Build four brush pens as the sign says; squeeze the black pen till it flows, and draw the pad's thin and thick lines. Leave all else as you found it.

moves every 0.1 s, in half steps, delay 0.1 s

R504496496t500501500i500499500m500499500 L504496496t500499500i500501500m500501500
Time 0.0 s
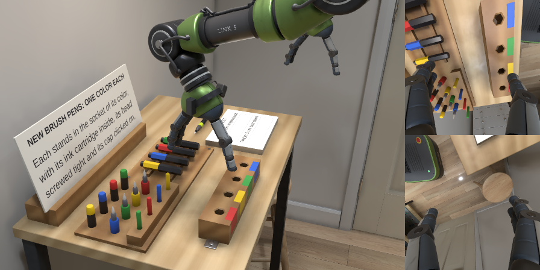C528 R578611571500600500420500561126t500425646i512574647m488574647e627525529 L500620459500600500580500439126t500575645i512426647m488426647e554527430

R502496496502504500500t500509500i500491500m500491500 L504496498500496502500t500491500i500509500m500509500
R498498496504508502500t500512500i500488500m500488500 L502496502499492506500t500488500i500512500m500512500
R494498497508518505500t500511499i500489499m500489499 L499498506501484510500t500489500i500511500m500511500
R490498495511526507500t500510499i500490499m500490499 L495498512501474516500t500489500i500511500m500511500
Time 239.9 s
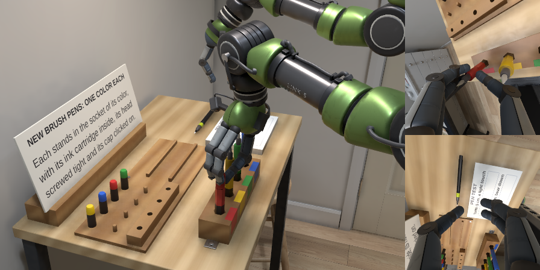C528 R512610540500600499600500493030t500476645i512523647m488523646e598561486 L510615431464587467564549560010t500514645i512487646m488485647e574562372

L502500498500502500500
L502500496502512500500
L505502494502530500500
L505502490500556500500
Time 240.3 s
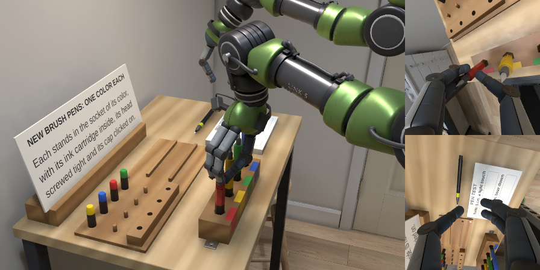C528 R513610540500600499600500493030t500476645i512523647m488523646e598561486 L510615431462588470568548555010t500513645i512488646m488485647e574562371

L505502488500580502500
L505500488500604502500
L503500486500620502500
L501500488500628500500i500506498m500510496
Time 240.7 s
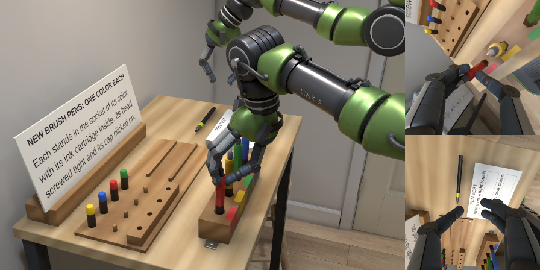C528 R513610540500600499600500493030t500476645i512523647m488523646e598561486 L510615430451587497587549507010t500513645i512487646m488485647e580561366

L499500488500630500500t500491497m500511496
L497502490500632502500
L495502491500632502500
L495502491498632502500t500490496i500506497
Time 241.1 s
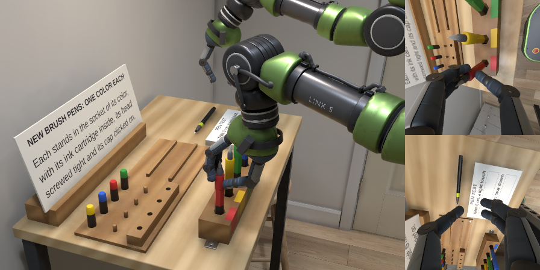C528 R513610540500600499600500493030t500476645i512523647m488523646e598561486 L510615429464587534564549441009t500513645i512488646m488485647e584561364

L493500493498632502500m500512495
L492500497498632502500
L490500499500632502500i500506498
L492500501500632500500
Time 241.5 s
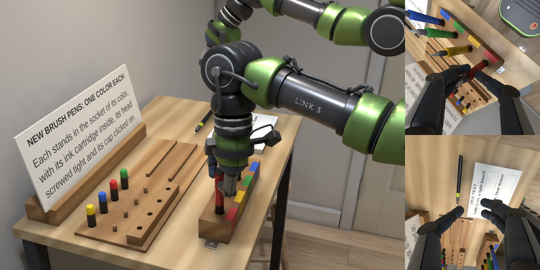C528 R512610540500600500600500493030t500476645i512523647m488523646e598561486 L509616428500587549500549413008t500513645i512488646m488485647e580562368

L492500503500632500500
L494500503500632502500
L495500506500632502500
L497500506500622502500
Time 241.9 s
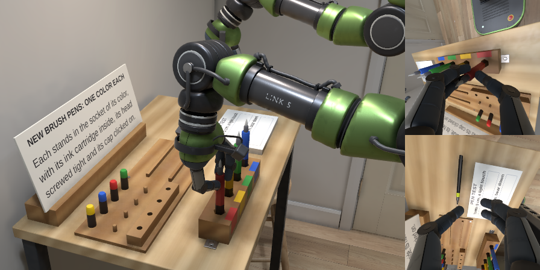C528 R512610540500600500600500493030t500476645i512523647m488523646e598561486 L508616429536587533436549441008t500512645i512488646m488485647e572562374

L497500508500606502500t500493498i500505498m500509497
L500500504500580500500t500498499i500502499m500503499
L502500502500556500500t500501500i500499500m500499500
L504500500502530500500t500502500i500498500m500498500
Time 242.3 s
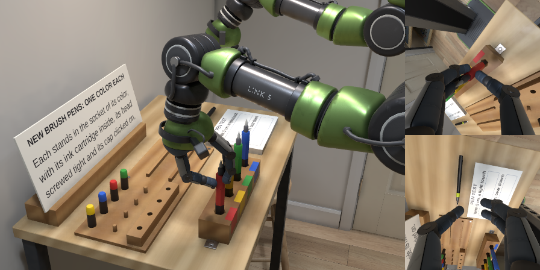C528 R512610540500600499600500493030t500476645i512523647m488523646e598561486 L507616429548588509414548484010t500513645i512487646m488485647e567562377

Lt500503500i500497500m500496500
Lt500504500i500496500m500495500
L500498498500500500500t500506500i500494500
Li500496500
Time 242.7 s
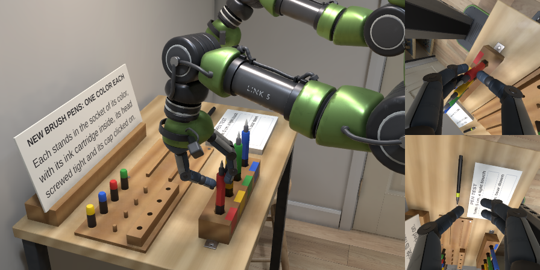C528 R513610540500600499600500493030t500476645i512523647m488523646e598561486 L508616429548588507413548489019t500518645i512483646m488480647e567562377

hold
L502500500m500500499
L502500500500498500500
L502496498500488500500
L500492496500470500500
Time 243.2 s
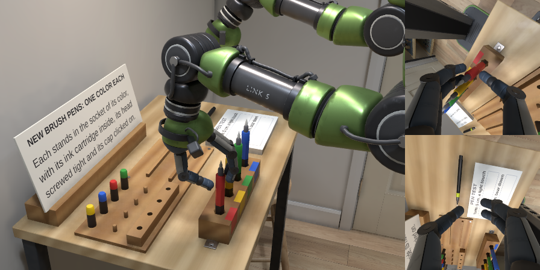C528 R512610540500600499600500493030t500476645i512523647m488523646e598561486 L508616430548587507413548488023t500521645i512481646m488480646e567562378

L503494492500444500500
L505496490500420500500
L509500491500396500500
L509498491500380500500
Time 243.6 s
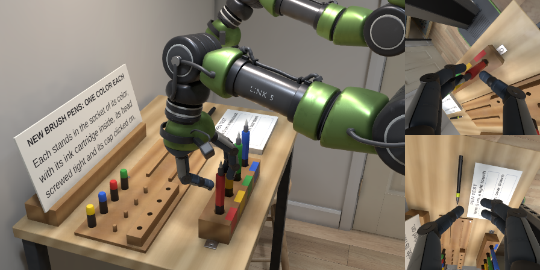C528 R512610540500600499600500493030t500476645i512523647m488523646e598561486 L508615429542587524424549457023t500521645i512481646m488480646e571562375

L511500491500370500500
L511500493500368500500
L510500495500368500500
L512500499500368500500
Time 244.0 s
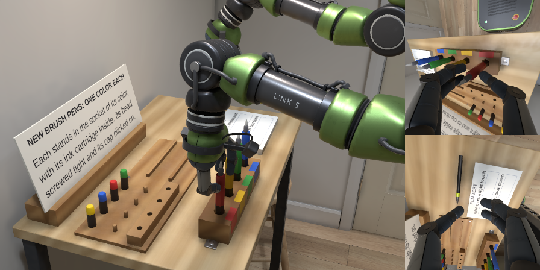C528 R513610540500600499600500493030t500476645i512523647m488523646e598561486 L509615429516587546470549418023t500521645i512481646m488480646e577562370

L512498501500368498500
L510498503500368498500
L510500503500368500500
L508500505500368500500
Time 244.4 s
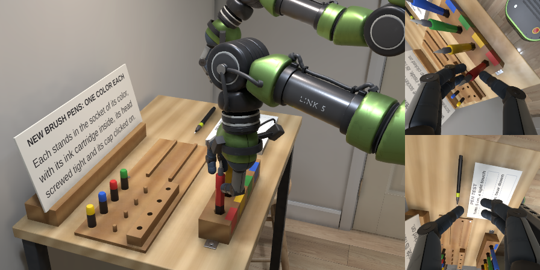C528 R513610540500600500600500493030t500476645i512523647m488523646e598561486 L510615429473587541548549427023t500521645i512481646m488480646e583561364

L507500507500368500500
L505498509500368496500
L501498508499370484500
L497496506503376468500
